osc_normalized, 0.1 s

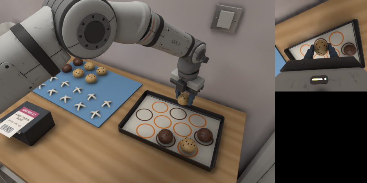R 761 -257 81, 16 -4 -99, -25 -97 0, 46. Base. Camera 182 -363 558, 68 37 -63, 50 -86 4

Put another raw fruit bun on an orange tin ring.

[-0.015, -0.110, -0.029, 0.000, 0.000, 0.000, 0.19, 0.000, 0.000, 0.000]
